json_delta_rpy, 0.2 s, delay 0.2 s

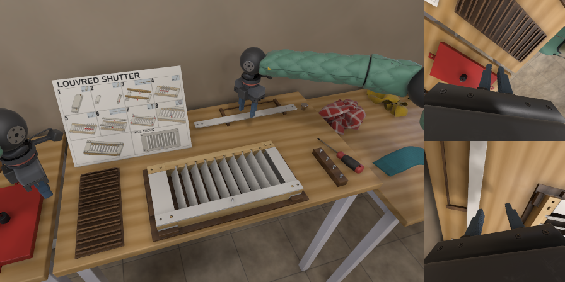R 891 -180 92, -1 0 -100, -90 -43 1, 47. L 648 481 162, 0 0 -100, -92 -38 0, 14. Base. Camera 139 193 736, 68 -21 -70, -29 -96 1

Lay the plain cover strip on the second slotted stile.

{"right": {"position": {"x": 17.9, "y": -9.6, "z": -3.7}, "rotation": {"roll": 0.1, "pitch": 0.0, "yaw": -8.4}}}
